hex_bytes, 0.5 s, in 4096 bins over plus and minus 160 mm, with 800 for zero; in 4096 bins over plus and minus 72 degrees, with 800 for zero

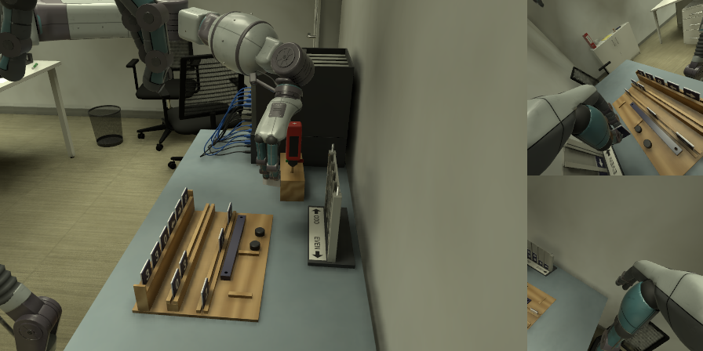R -171 94 398, 0 100 0, 100 0 -8, 119, tips 21 -14 152, 30 130 154, 6 130 155. L 17 454 875, 1 100 -1, 29 1 96, 0, tips 21 -47 153, 30 -67 155, 6 -69 154. Base. Camera 1433, 0 47 88, 100 0 0

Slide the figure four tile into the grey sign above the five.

80080080080080080000080080080080080080080080080067F83A68E8087ED5B7FFF800800800800800800800800800800800800
